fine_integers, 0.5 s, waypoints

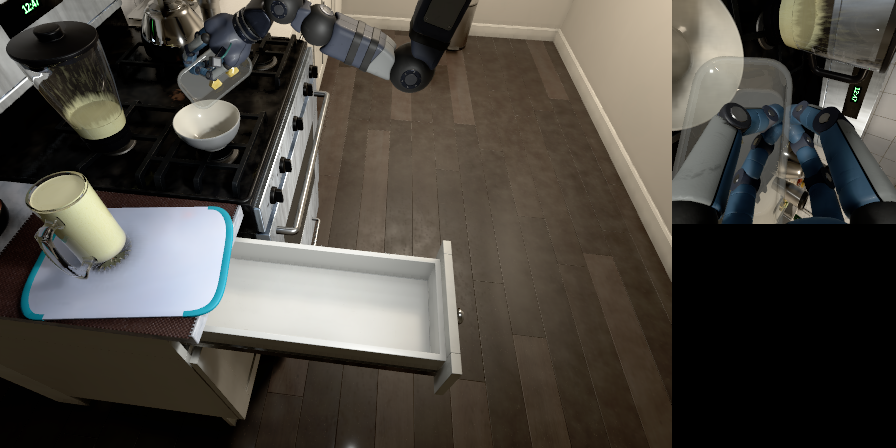R 529 38 349, 83 6 -55, 44 -67 59, 2, tips 0 -10 146, 8 1 147, 0 8 146, -11 -1 146. Base. Camera 68 717 774, 13 -60 -79, -97 -22 2
52871,3845,34889,22769,10497,12653,167,0,-990,14609,822,72,14652,-11,777,14631,-1052,-100,14558,0,0,0

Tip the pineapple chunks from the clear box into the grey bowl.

53395,6317,33893,19226,14306,11489,0,200,420,13801,-1476,-95,13155,123,-2008,12633,269,705,13836,-23,6,-1
